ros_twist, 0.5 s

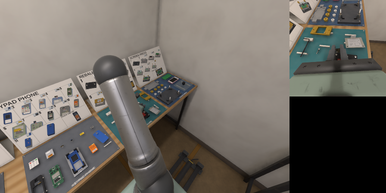R 449 -322 69, 17 -80 -58, -98 -20 -1, 13. Base. Camera -8 93 706, 54 -51 -67, -69 -72 0

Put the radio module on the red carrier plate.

twist: {linear: {x: -0.029, y: 0.075, z: -0.047}, angular: {x: 0.00, y: 0.01, z: -0.32}}
gripper: {position: 0.009}
cmd_vel: {linear: {x: 0.000, y: 0.000}, angular: {z: 0.000}}
